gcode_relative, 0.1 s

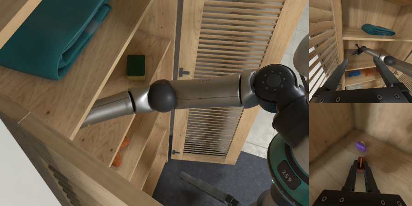R 675 -412 17, 68 -18 -71, -28 -96 -2, 18. L 385 -14 350, 44 -85 -29, -83 -50 22, 80. Camera 498 167 969, -23 -52 -83, -91 41 -1

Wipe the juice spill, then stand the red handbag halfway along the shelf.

T1 G91 G1 X0.0 Y0.0 Z0.0 A0.0 B0.0 C0.0 S13.0
